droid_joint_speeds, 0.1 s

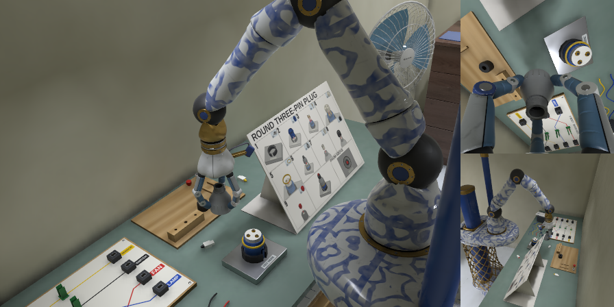R joints -4 28 12 114 -9 39 -102, 469 99 146, 0 0 -100, -55 84 -1, 49, tips 0 -33 146, 28 16 146, -28 16 146. Torso joints 588. Base. Camera -148 714 795, 58 -63 -51, -76 -64 -8

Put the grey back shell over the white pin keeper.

[0.30, -0.33, 0.47, 0.68, -0.30, -0.31, -1.25, 0.76, 0.000, 0.000, 0.000, 0.000, 0.000, 0.000, 0.000, 0.000, 0.000, 0.000, 0.000, 0.000, 0.00]
